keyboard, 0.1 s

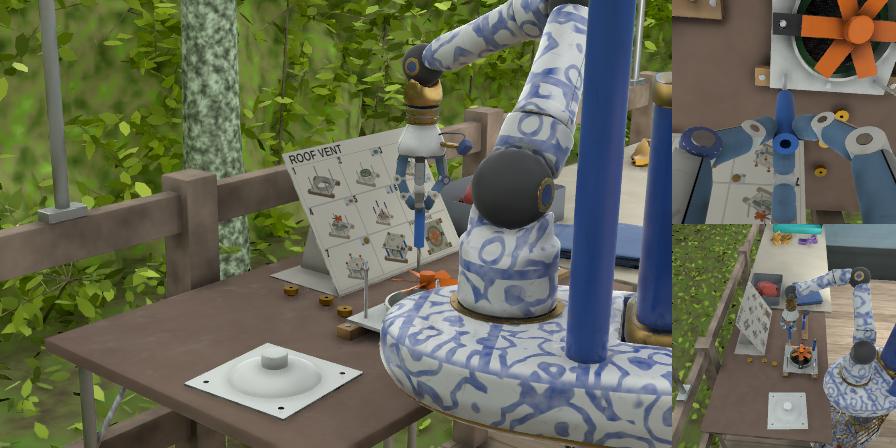R 154 458 1742, 0 100 0, -93 0 -38, 14, tips 0 -14 146, 14 8 146, -12 7 146. Base. Camera 665, 0 27 96, 100 0 0

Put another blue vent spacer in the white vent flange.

> f7 x14 index 0 -1 0 middle 1 2 0
